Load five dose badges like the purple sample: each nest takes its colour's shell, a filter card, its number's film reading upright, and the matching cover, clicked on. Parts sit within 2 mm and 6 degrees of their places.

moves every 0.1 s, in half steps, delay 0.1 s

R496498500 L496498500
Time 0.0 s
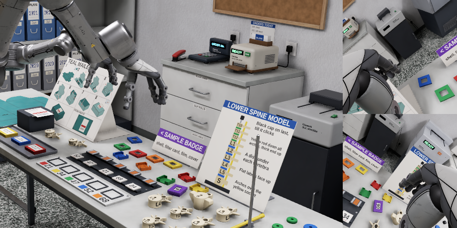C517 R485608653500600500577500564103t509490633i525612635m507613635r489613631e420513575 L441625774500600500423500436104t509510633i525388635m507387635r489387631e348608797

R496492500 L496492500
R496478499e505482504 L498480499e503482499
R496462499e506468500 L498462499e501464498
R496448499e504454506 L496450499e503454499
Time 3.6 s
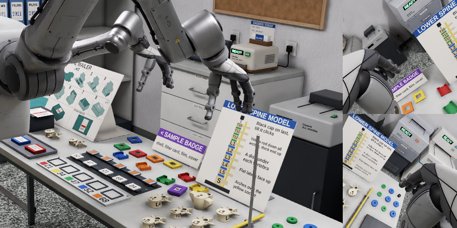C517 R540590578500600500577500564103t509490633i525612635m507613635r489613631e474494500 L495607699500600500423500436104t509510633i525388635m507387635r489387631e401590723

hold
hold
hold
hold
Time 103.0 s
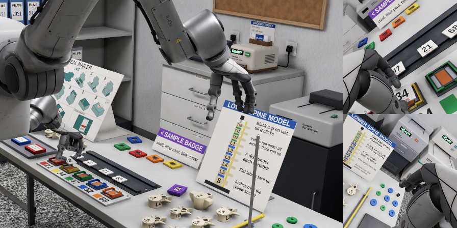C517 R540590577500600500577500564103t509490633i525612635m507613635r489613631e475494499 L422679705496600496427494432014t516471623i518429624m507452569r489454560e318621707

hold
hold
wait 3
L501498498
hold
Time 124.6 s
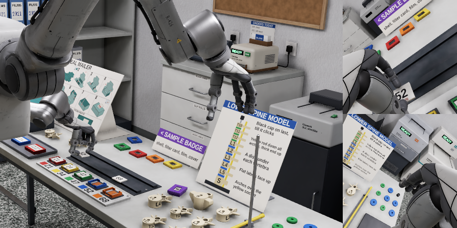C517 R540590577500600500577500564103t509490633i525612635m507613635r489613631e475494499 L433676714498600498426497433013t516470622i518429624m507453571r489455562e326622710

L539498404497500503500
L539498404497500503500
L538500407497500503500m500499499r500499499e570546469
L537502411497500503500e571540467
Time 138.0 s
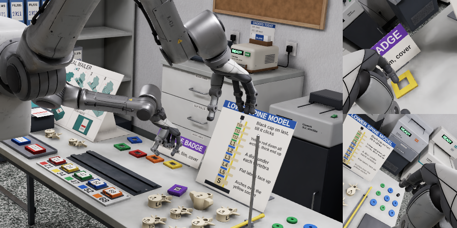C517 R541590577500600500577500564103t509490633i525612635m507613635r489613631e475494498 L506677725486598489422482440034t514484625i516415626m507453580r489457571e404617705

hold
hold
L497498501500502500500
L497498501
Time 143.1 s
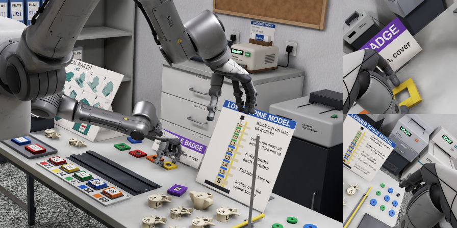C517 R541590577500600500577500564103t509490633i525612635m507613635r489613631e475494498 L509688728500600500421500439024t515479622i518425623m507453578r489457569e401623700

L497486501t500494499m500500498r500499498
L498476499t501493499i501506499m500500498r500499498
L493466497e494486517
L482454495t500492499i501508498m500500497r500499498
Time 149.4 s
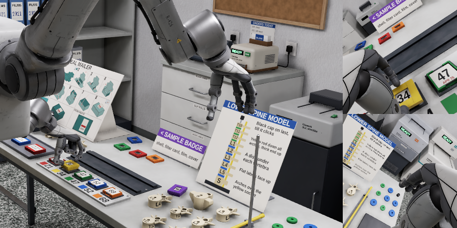C517 R540590577500600500577500564103t509490633i525612635m507613635r489613631e475494499 L422681707507599493423501436024t515479623i517425624m507452568r489453560e310624700

Lt501484496i503515494
L499500497t501484496
Lt501484496
Lt501484496
Lt501484496
Lt501484496
L498500499t501484496
L498504499t501484496
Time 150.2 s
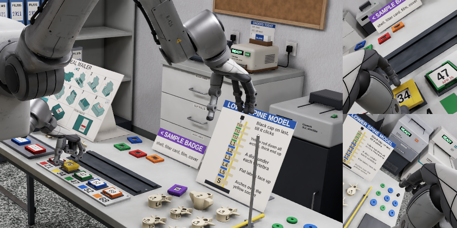C517 R540590577500600500577500564103t509490633i525612635m507613635r489613631e475494499 L422682706507599493423501436024t515479623i518425624m507452568r489453560e310624700

L499508497t501484496
L499508497t501484496
L498506499t501484496
L498506499t502484496
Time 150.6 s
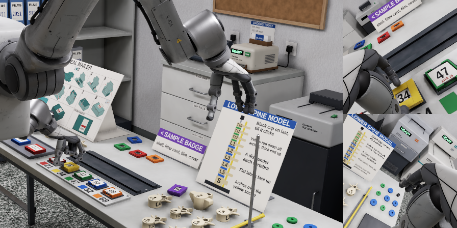C517 R540590577500600500577500564103t509490633i525612635m507613635r489613631e475494499 L422683706507599493423501436024t515479623i518425624m507452568r489453560e311625699

Lt502484496
Lt502484497
Lt502484497
Lt502484497
Lt502484497i502514495
L499506497t502484497
L499508497t502484496
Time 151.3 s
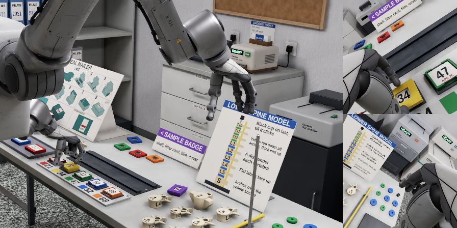C517 R540590577500600500577500564103t509490633i525612635m507613635r489613631e476494499 L422683706508599493423501436024t515479623i518425624m507452568r489453560e311625699

L499510497
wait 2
L500502500
L500496500
L500494500
hold
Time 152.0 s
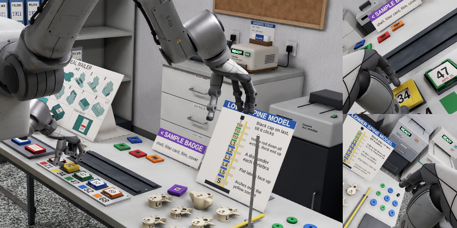C517 R540590577500600500577500564103t509490633i525612635m507613635r489613631e476494499 L422683706507599493424501436024t515479622i518425624m507452568r489453560e311625699

L500498500
L500502500
L500504500
L500506500
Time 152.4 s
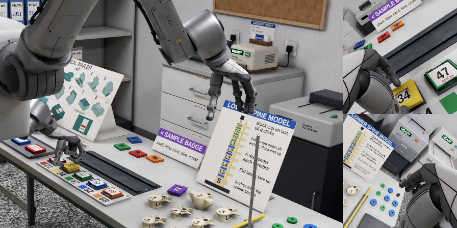C517 R540590577500600500577500564103t509490633i525612635m507613635r489613631e475494499 L422683706507599493423501436024t515479622i518426624m507452568r489454560e311625699

hold
hold
L500500500
L500496500
L500494500
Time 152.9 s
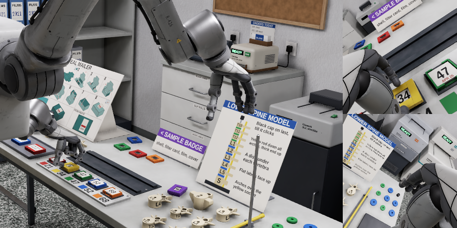C517 R540590577500600500577500564103t509490633i525612635m507613635r489613631e476494499 L422683707508599493424501436025t515480622i518426624m507452568r489453560e311625699

hold
L500498500
L500502500
L500504500
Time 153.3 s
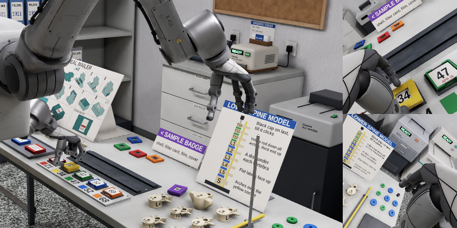C517 R540590577500600500577500564103t509490633i525612635m507613635r489613631e475494499 L422683706507599492424501436025t515480622i518426624m507452568r489454560e311625699

L500506500
hold
hold
L502500501
L502496501
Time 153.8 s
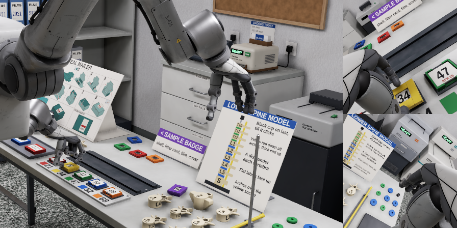C517 R540590577500600500577500564103t509490633i525612635m507613635r489613631e476494499 L422683707508599493424501436025t515480622i518426624m507452568r489453560e311625699

L502494501
hold
L502498501
L502502501
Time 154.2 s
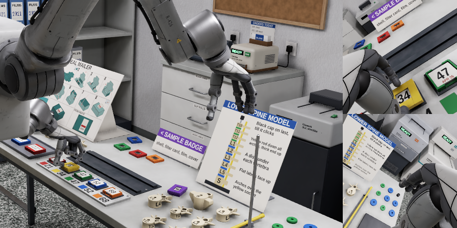C517 R540590577500600500577500564103t509490633i525612635m507613635r489613631e476494499 L422683707507599492424501435025t515480622i518426624m507452568r489453560e311625699

L500504500
L500506500
hold
hold
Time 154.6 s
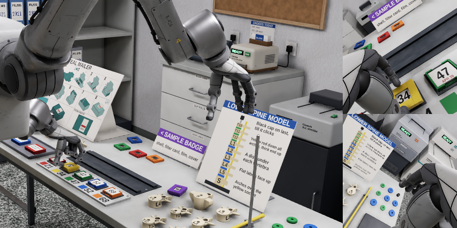C517 R540590577500600500577500564103t509490633i525612635m507613635r489613631e476494499 L422683707508599493424501435025t515480622i518426623m507452568r489453560e311625699

L501500503
L501496503
L501494503
hold
L502498501i501513495
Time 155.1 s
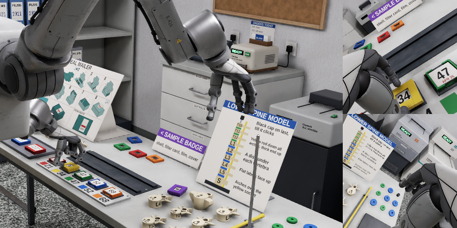C517 R540590577500600500577500564103t509490633i525612635m507613635r489613631e476494499 L422683707507599492424501435025t515480622i518426624m507452568r489454560e311625699

L502502501
L501504503
L501506503
hold
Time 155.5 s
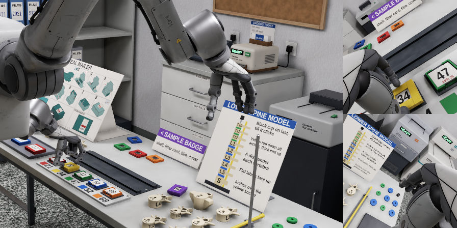C517 R540590577500600500577500564103t509490633i525612635m507613635r489613631e476494499 L423683707507599493424501436025t515480622i517427624m507452568r489454560e311625699

hold
L497498501500500500500
L496494499500498500500
L496494499500496500500
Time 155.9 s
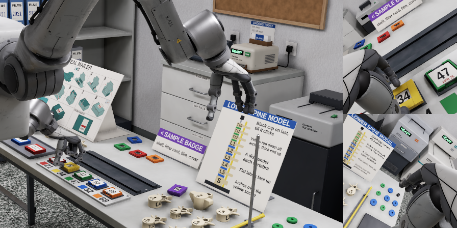C517 R540590577500600500577500564103t509490633i525612635m507613635r489613631e476494499 L422683707507599493424501435025t515480622i517426624m507452568r489453560e311625699

L494496498500496500500
L494500498
L496504499
L498506499
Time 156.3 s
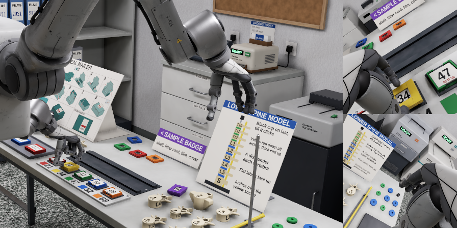C517 R541590577500600500577500564103t509490633i525612635m507613635r489613631e475494499 L422683707507599493425501433025t515480622i517426624m507452568r489453560e311626698

L497506501
L497504501
hold
hold
L498502499
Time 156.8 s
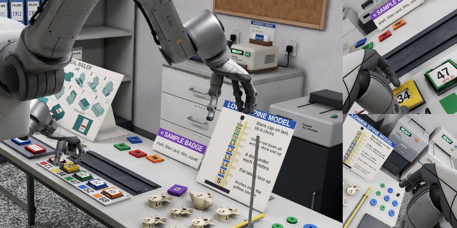C517 R540590577500600500577500564103t509490633i525612635m507613635r489613631e476494499 L422683706508599493425501434025t515480622i517426624m507452568r489453560e311626698

L498500499
hold
L498502499
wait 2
Lt502492499i501507498
Lt500501500i500501500
Li500499500
Lt500501500
Lt500502500i500498500
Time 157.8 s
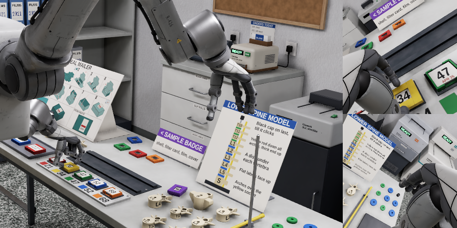C517 R540590577500600500577500564103t509490633i525612635m507613635r489613631e476494499 L422684706507599493425501434025t515480622i517425624m507452568r489453560e311626698

Li500498500
Lt499505503i499494500m500500501r500500501
Lt499506505i499488502m500501506r500502505
Lt499503504i499492503r500503507
Lt500500501i500496502m500500507r500503507
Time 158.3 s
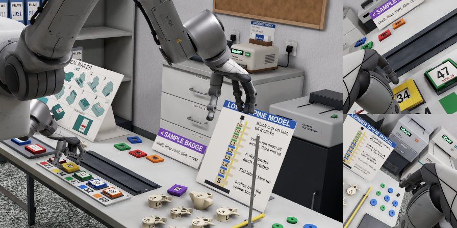C517 R540590577500600500577500564103t509490633i525612635m507613635r489613631e475494499 L422684706507599493425501434036t513486626i516416625m507452572r489455563e311626698

Lt501498498m500500506r500501506
L500494500m500500505
L500486500
L502474501r500500501e505488515
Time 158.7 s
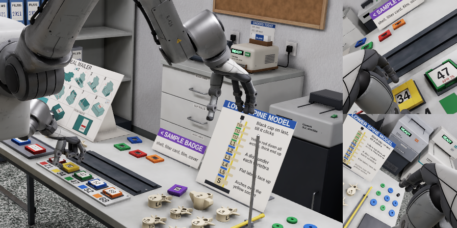C517 R540590577500600500577500564103t509490633i525612635m507613635r489613631e475494499 L422683706507599493425501433034t514484625i516414626m507453579r489457570e311626698

L518468515e520486527
L544470536502500501500m500500501e546492537
L563478554e567496543
L574486563503500503500
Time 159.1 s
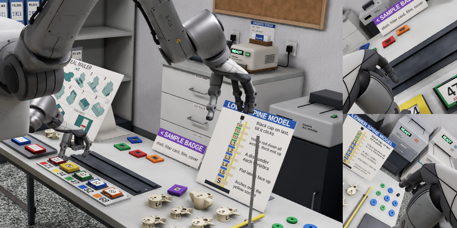C517 R540590577500600500577500564103t509490633i525612635m507613635r489613631e476494499 L429677712507600493425501433035t514485625i516414626m507453580r489457571e316624703

L577492566
L579496567504502501500
L577496566504502501500
L577496566506500502500
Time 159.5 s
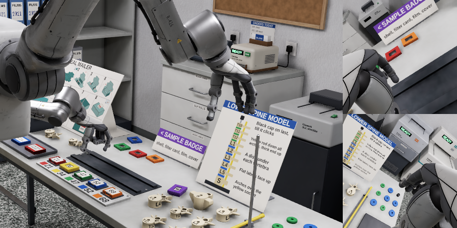C517 R541590577500600500577500564103t509490633i525612635m507613635r489613631e475494499 L446677726504600495425500434035t514484625i516414626m507453580r489457571e333624711

L578498565506500502500e589490524
L579498567506500502500
L577498568
L575498566504502501500
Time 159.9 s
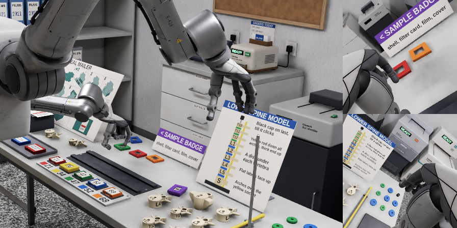C517 R541590577500600500577500564103t509490633i525612635m507613635r489613631e475494499 L463677741502600497425500434035t514484625i516414626m507453580r489457571e351622716

L569500559504502501500
L560502551504500501500
L541508537504500500500
L524512522
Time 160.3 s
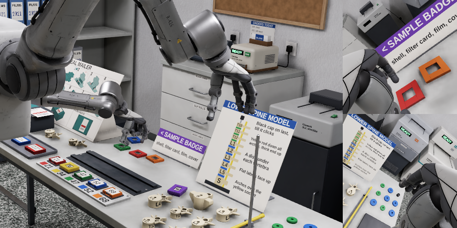C517 R541590577500600500577500564103t509490633i525612635m507613635r489613631e475494498 L477677753500600499424499435035t514484625i516414626m507453580r489457571e370619717

L509512510
hold
L496502499
hold
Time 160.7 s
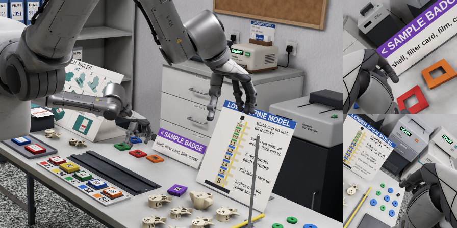C517 R540590577500600500577500564103t509490633i525612635m507613635r489613631e475494498 L480679755501600500424500435035t514484625i516414626m507453580r489457571e374619716

hold
L498508499
L498518499
L498528499499500502500
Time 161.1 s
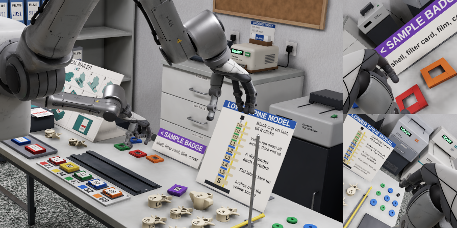C517 R541590577500600500577500564103t509490633i525612635m507613635r489613631e475494498 L480681755501600500424501435035t514484625i516414626m507453580r489457571e374620716

L496532499
L498528499
L498520499
L498510499
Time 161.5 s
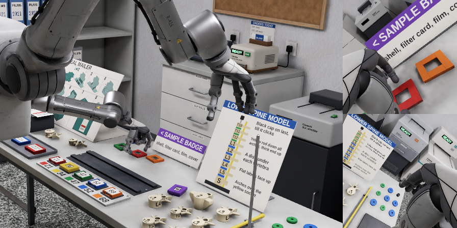C517 R541590577500600500577500564103t509490633i525612635m507613635r489613631e475494498 L480687755500600500424499435035t514484625i516414626m507453580r489457571e376622714

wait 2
Lt501498499i500502498
Lt501495497i500505497
Li500505498
Li500505499
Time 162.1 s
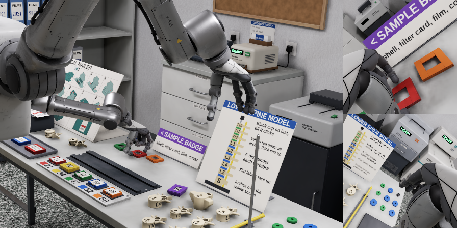C517 R541590577500600500577500564103t509490633i525612635m507613635r489613631e475494498 L480688755500600500424500435031t514482623i516417624m507453580r489457571e376622713

Li500505500
Lt500499500i501505500
Lt500497500i500502500
Lt500498500i500502499m500500499
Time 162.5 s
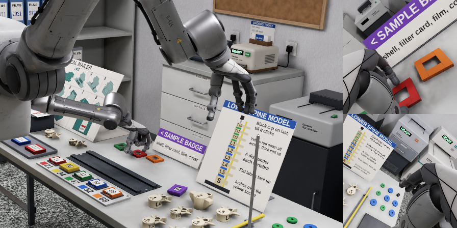C517 R541590577500600500577500564103t509490633i525612635m507613635r489613631e475494498 L480688755500600500424500435027t515480622i517422624m507453580r489457571e376622713

Lt500496500i501504498m500500497r500499498
L498494499t500496500m500500496r500500497
L498490499t500495499i501505499r500500497e502492505
L498482499t500495499m500500497r500500497e499488508
L496472499t500494499i500505499
